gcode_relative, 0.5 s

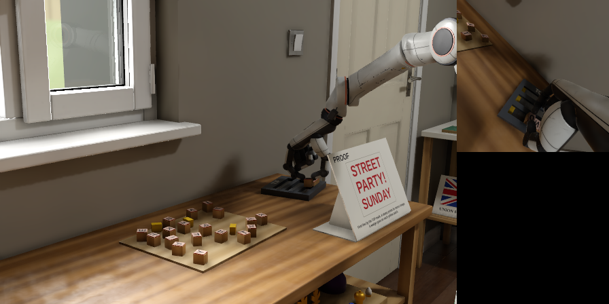R 628 -368 788, -15 3 -99, 99 -2 -15, 7, tips 25 47 155, 26 86 157, 9 64 89, -15 61 79, -31 60 72. Base. Camera 179 1162 1218, 42 -88 -21, -90 -43 1

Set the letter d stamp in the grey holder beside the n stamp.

G91 G1 X1.7 Y-1.6 Z-8.0 A0.1 B-4.1 C0.0 S0.0
